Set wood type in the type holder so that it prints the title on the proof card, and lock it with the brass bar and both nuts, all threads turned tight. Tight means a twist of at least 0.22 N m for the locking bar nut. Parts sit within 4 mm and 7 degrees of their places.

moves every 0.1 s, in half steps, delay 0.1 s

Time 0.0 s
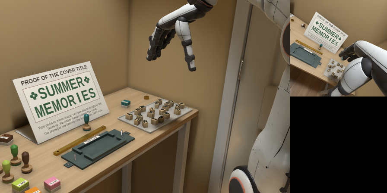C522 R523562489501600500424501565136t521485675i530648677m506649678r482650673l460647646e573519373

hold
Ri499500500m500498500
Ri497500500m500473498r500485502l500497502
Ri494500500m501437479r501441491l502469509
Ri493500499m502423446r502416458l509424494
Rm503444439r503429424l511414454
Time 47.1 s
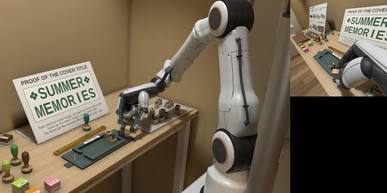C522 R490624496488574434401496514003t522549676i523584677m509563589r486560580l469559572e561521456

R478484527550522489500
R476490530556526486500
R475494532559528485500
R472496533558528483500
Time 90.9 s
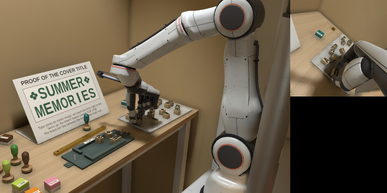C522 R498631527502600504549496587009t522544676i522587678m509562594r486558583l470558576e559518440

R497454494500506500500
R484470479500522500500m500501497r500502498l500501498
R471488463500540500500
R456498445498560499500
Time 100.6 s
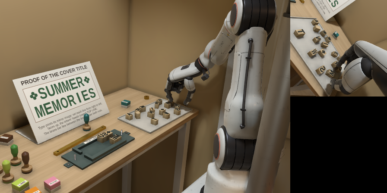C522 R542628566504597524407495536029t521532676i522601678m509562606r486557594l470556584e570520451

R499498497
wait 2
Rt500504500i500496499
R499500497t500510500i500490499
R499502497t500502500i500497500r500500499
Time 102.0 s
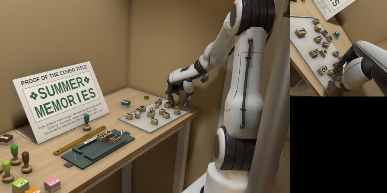C522 R542630565504597524407495536013t521542676i522591678m509562605r486557594l470556585e570520452

R501518498t500505499i501494499m499500497r500500497l501500498
R498516499t500499500i501500500m499500501r500500499l500499500
R498508499t500502500i501498500m499500500r500500499l500500499
R501504498t500498501i500503501m499500502r500500502l500500501
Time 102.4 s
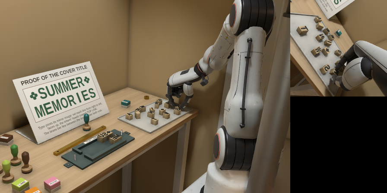C522 R542634565504597524407495536009t522545676i523587677m508561604r486557592l470555584e570520453

R501500498
hold
Rt500502500i501498500
Rt500505500i501495500
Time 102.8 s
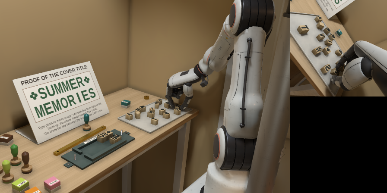C522 R542634565504597524407495536011t521544677i523589678m507561605r486557594l470555584e570520453

hold
Rt500504500i501495500
Rt500501500i500498500
Rt500503499i500497499r500500499
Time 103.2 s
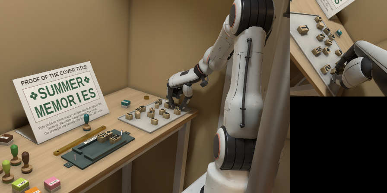C522 R542634565504597524407495536004t522548677i525585679m507561605r486557594l470555584e570520453

Rt501507498i500493497m501500496r500501496l500501497
Rt501510497i500491497m501500495r500500496l501500496
Rr500500496l501501496
Rm500500495r500500496l501501496
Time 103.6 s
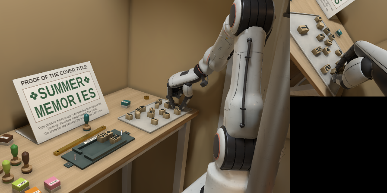C522 R542634565504597524407495536002t522549676i524584678m508562601r486557590l470556581e570520453

Ri500491497m501500496r500500496
Rm501500496r500501496l500501497
Rm501500496r499501496l500501497
R500496500
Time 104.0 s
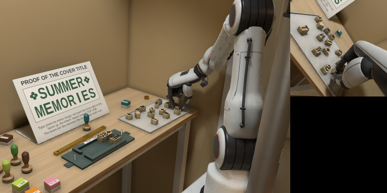C522 R542634565504597524407495536003t521549676i522583678m509562596r486558585l470558576e570520453

R500486500m500500496r499501496l500501497
R499472497m500500496l500501497
R499458495500502500500
R493454492500504500500t500509498m500501497r500502498
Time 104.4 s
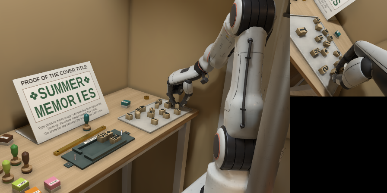C522 R542630565504597524407495536003t521549676i522583678m510562591r486558581l469559573e570520452

R480468475500514500500
R466486458498524499500
R458496448500530500500
R456498447500532500500
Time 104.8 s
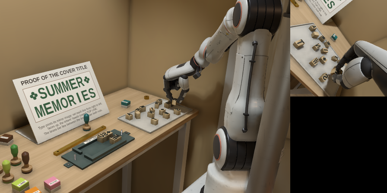C522 R536624557508597523414495551003t521549677i522583678m510563589r486560580l469559573e569518437

R459498447500530500500
R464498454500526500500
R468500459500522500500
R471500465500520500500
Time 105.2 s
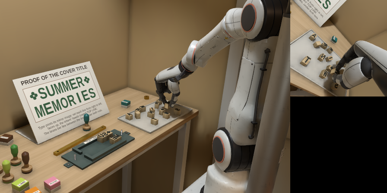C522 R529624548513597521425496566003t521549677i522583678m510563589r486560580l469559573e570518427

R474498469499518502500
R473498471497516501500
R477500471498516499500
R477500471500516500500
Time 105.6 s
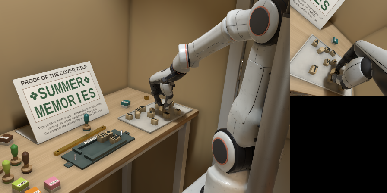C522 R523625541516597519436496577003t521549677i522583678m510563589r486560580l469559573e574519421

R476498470499518502500
R474500469497518501500
R470500467498520499500
R467500461500524500500
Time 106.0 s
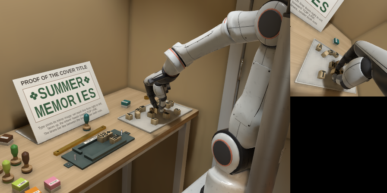C522 R517624534518597516447496585003t521549677i522583678m510563589r486560580l469559573e578519419

R462500453500528500500
R458500448498532499500
R449500441498538499500
R441502430498544499500
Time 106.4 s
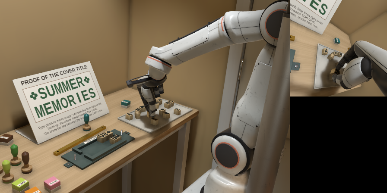C522 R508624522521597512470495595003t520549677i522583678m510563589r486560580l469559573e580519424

R433502420497548498500
R428504413496552500500
R425504409494556499500
R426504407495556497500
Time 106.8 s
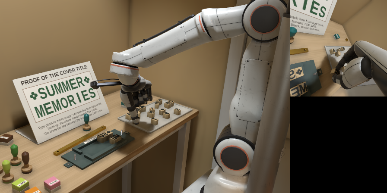C522 R492624504523597504509493599003t520549677i522583678m510563589r486560580l469559573e566518434

R424504406493556496500
R426504407492556498500
R436504418493550501500
R447506431494542499500
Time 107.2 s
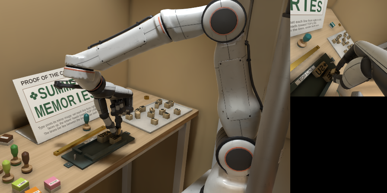C522 R478624486523597496544493590003t520549677i522583678m510563589r486560580l469559573e548520437

R465508452494530499500
R482510476493516501500
R494508490t500509497m499501500r500501499
hold
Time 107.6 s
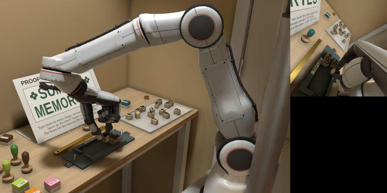C522 R470626477522597490560495580003t520549676i522583678m510563589r486560580l469559573e535525438

hold
hold
hold
hold
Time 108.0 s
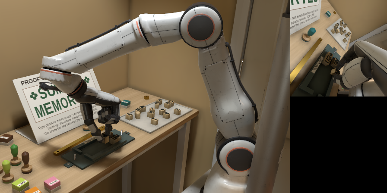C522 R470626477522597489560496580004t520549676i522583678m509564589r486561579l469559573e535525438

R503498502
R505498503
hold
hold
R502502501502506501500
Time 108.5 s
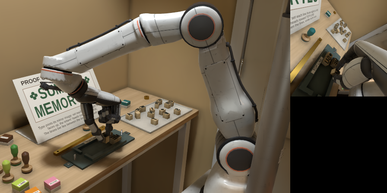C522 R471626477522597488560496580004t520549676i522583678m509564589r486561579l469559572e535525438

R502506501503510499500
R503512502503508499500
R502518501502506501500
R502520501
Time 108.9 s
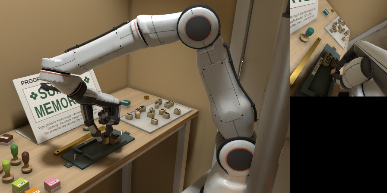C522 R471628477521597489565494576004t520549676i522583678m509564589r486561579l469559572e533526439

R502518501
R503512499
R503506499
R504504500
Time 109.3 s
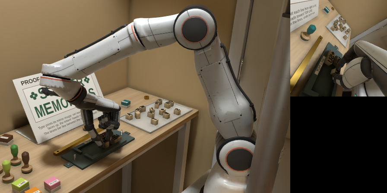C522 R471632477521597489565495575004t520549676i522583678m509564589r486561579l469559572e532526439

R505504499
hold
R503500499t501507498i501494498
Rt500502499i500498499
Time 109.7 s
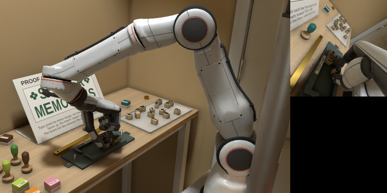C522 R471632477521597489565495576004t520549676i522583678m509564589r486561579l469559572e532526439

Rt500499500i500501500
Rt500499500i500501500
Rt500498500i500502500
Rt500498500i499502500
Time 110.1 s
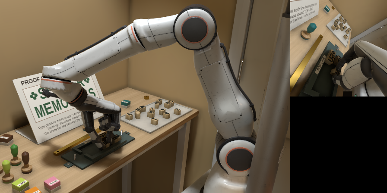C522 R471633477521597489565495576006t520547676i523585678m509564589r486561579l469559572e532526439

Rt500498500i499503500
Rm500500503r500499502l500499502
Rt501499500m500498506r500499505l501497504
Ri500501500m500498511r500498505l501497507
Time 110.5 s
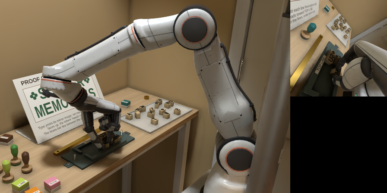C522 R471633477521597489565495576010t519545676i522588678m509564591r486560581l469558573e532526439

Rt502499500i500501500m500500507r500498509l501499504
Rm500501506l500500503
Rm500500503r500500505l500500502
R502496501m500500503r500500503l500500502
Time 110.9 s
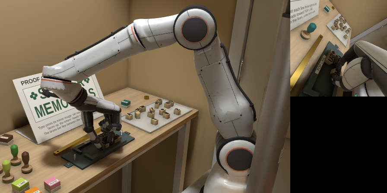C522 R471633477521597489565495576011t521544676i522589678m509563600r486557590l469556579e532526439

R502486501m500500503r500500503l501500502
R502476501t500496500i499504500m500500503l501500502
R504464500t500490500i499509500l500500502
R505458503500498500500t500488500i500511500m500500502l500500502
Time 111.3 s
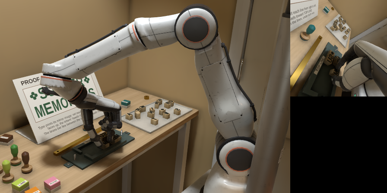C522 R471629477521597489565495576014t521542676i522591678m509562604r486558593l470556582e534525439

R512470516500492500500i500508500l500500502
R522488531500484500500
R537496553500472500500l501499501
R550498574500460500500
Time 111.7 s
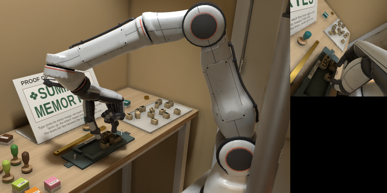C522 R474624482522597491558495582029t521532676i522601678m509562605r486558593l469556584e541522439

R557498586500454500500
R561498595502450501500
R563498596503448502500
R562496593503450502500
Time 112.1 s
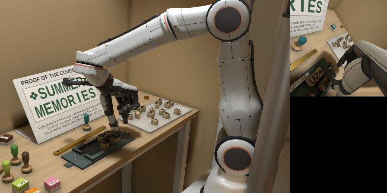C522 R487624502524597497525497597029t521531676i522601678m509562605r486558593l470555584e558518437

R562496593504450500500
R564498594506450501500
R566498595505450503500
R563496591505450503500
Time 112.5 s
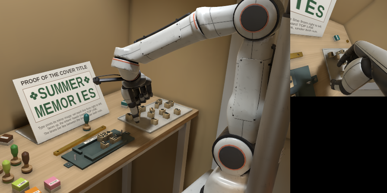C522 R500624523523597506487497599029t521531676i522601678m509562605r486558593l470555584e571518431

R556496583505456503500
R549496572503462502500
R543496561504468500500
R536496553506474501500
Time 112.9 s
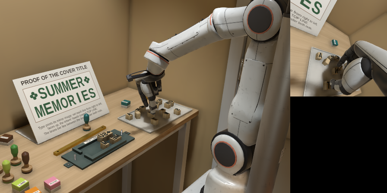C522 R511624540520597512456498590029t521531676i522601678m509562605r486558593l470555584e572518428

R530498545503478502500
R528498539503480502500
R527496538504482500500
R524498534503484499500
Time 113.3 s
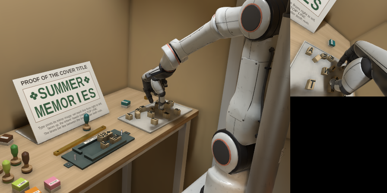C522 R518624549517597517441496581029t521531676i522601678m509562605r486558593l470555584e570518431

R525500533500484500500
R526498535502482501500
R525498537502480501500
R525498537502480501500
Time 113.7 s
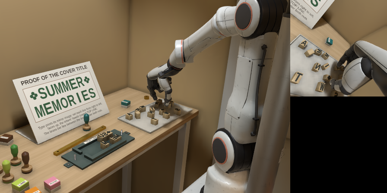C522 R522624556515597519432496573029t521531676i522601678m509562605r486558593l470555584e569518435

R529500542500478500500
R534500549502474501500
R537500556502470501500
R539504557503470499500
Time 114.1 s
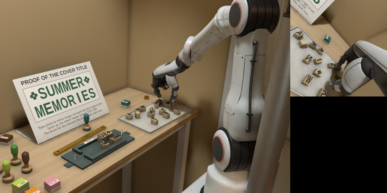C522 R529624567510597522419495558029t521531676i522601678m509562605r486558593l470555584e567519448

R537512556501472498500
R525516537500482500500
R512516516500492500500
hold
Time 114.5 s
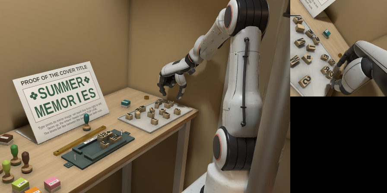C522 R535627577506597523410496543029t521531676i522601678m509562605r486558593l470555584e568522460

hold
hold
hold
hold
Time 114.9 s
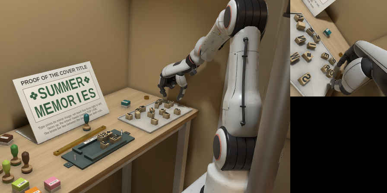C522 R536628578506597523409496542029t521531676i522601678m509562605r486558593l470555584e568522460

R498498496
hold
hold
hold
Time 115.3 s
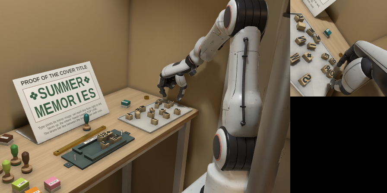C522 R535628577506597523409496542029t521531676i522601678m509562605r486558593l470555584e568522459

R499500497t500504500i500496500
R499502497500502500500
R499504497500504500500t500504500i500496500
R499506497t500503500i500496500
R499508497t500503500i500496500
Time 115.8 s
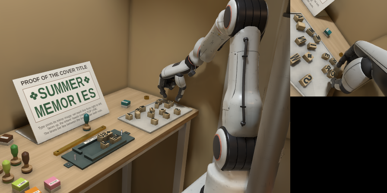C522 R535628577507597523410496544023t521536676i522597678m509562605r486558593l470555584e568522459

R501512498
R501516498t500499500i500499500
R501518498t500503499i500496499m500500498r500500499l500500499
R501516498t500499500i499501500m499500500r500500501l500500501
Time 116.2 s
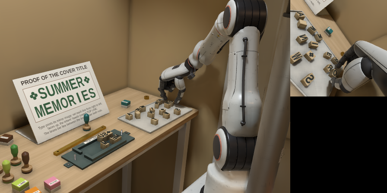C522 R535632577507597523410496544019t522537676i522594678m509562605r486558593l470555584e568522461

R501512498t500502500i500497500m499500500r499500500l500500499
Rt500505499i500495499m500500497r500500497l500501497
Rt501509499i501491498m500500495r500500496l501501496
Rt500498501i499502500m500500502r500500501l500500501
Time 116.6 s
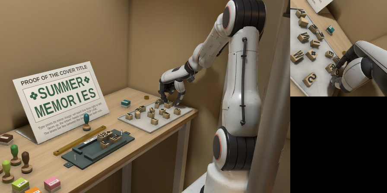C522 R535634577507597523410496544014t522541675i522590677m509562603r486557592l470556582e568522461

Rt500499500i499500500m500500503r500500502l500500502
Rt500503499i500497499m500500499r500501498l500500499
Rt500508498i501491498m500500495r500500496l501501496
Rt499499501i499502501m500500502r500499502l501500502
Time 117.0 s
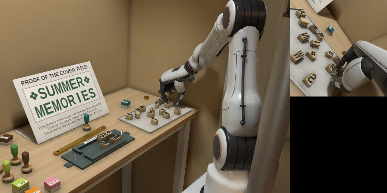C522 R535634577507597523410496544011t522543675i522588677m509562602r486558591l469556582e568522461

Rt500498501i500504501r500499504
Rt500502500i500499500m500500502r500500501l500500501
Rt501509498i501492498m500500495r500500496l500500496
Rm500500495l501500496
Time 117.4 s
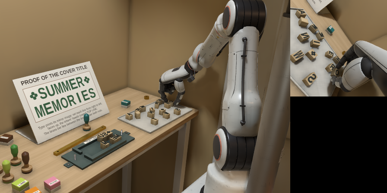C522 R535634577507597523410496544012t522543676i522589677m509562604r486557592l470556583e568522461

Rt500499501i500503501m500500503r500500503l500499502
Rt500502500i500499500m499500503r499501503l500500503
Rt500506499i500495499m500500498r499502498l500501499
Rt501508498i501493498r500500496l501501496
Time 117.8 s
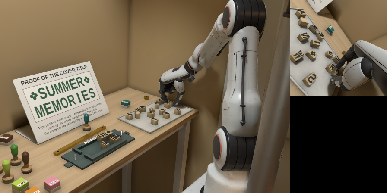C522 R535634577507597523410496544010t522544676i522588677m509562603r486557592l469556583e568522461

Rt501509498i501492498m500500495r500500496
Rm500500496r500501496l501501497
Rt500508498m500500496r500501496l501501497
Rm500500496r500501496l500501497
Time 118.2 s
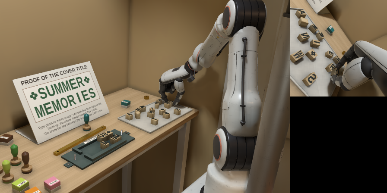C522 R535634577507597523410496544009t522545676i522588677m509562596r486558586l470557578e568522461

Rm500500496r500501496l500501497
R501492498m500500496r500501496l500501497
R499480497m500500496r499501496l500501497
R499466497
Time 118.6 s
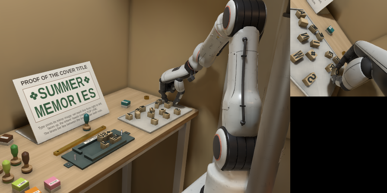C522 R535632577507597523410496544009t521545676i522588677m509562591r486559581l469559574e568522460

R499454497m500502498r499502498l500501498
R492458486500502500500
R481474469
R466490446500502500500
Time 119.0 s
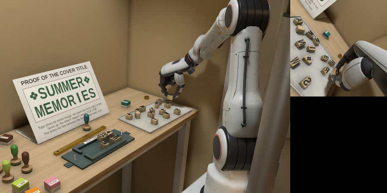C522 R533624574507597523411496545010t521545676i522588677m510564589r485560579l469560572e568520454

R452496427500504500500
R443498410500504500500
R442498405500504500500
R440500404498504499500
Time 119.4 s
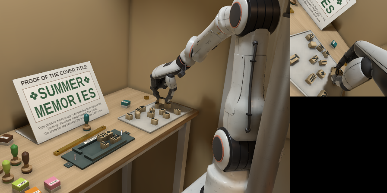C522 R523624558508597524412495547010t521545676i522588677m510564589r485560579l469560572e568518442

R438500403497504501500
R440498404499504502500
R442498405497504501500
R442498407497504501500
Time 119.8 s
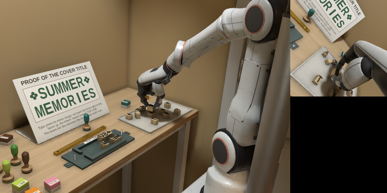C522 R509624537509597524414496551010t521545676i522588677m510564589r485560579l469560572e572518426

R449500420497504501500
R453500425497504501500
R452498427497504501500
R454498428496504502500
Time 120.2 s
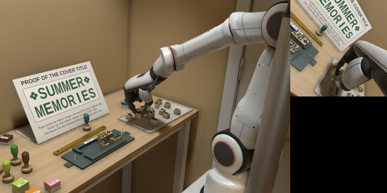C522 R497624517510597524416496554010t521545676i522588677m510564589r485560579l469560572e583520417

R453500425496504502500
R451502421497504501500
R447500419497504501500
R444500413497504501500
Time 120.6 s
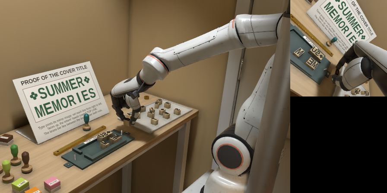C522 R486624500511597523418496556010t521545676i522588677m510564589r485560579l469560572e589521420

R441502406497504501500
R441502406497504501500
R446502414497504501500
R454504428496504500500
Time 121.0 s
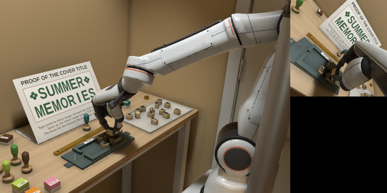C522 R474623482511597524419495559010t521545676i522588677m510564589r485560579l469560572e589520426

R468508447496504500500
R481510469
R494508487
hold
